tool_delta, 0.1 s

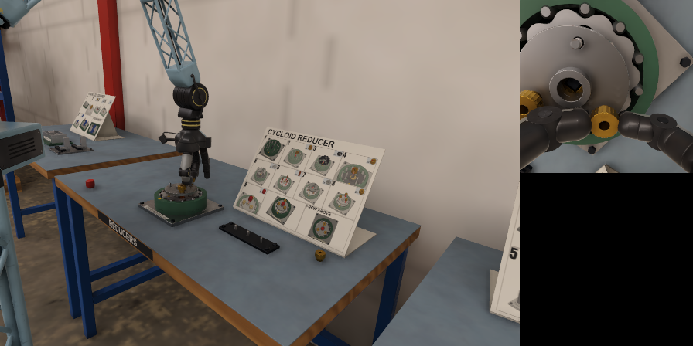R -210 346 1015, 0 100 0, 8 0 100, 20, tips 0 -24 157, 30 95 177, 0 19 160, -30 96 176. Camera 432, 2 29 96, 100 -5 0

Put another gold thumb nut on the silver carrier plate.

R500498501501500559485t500505498i500500500m500491496r500500500
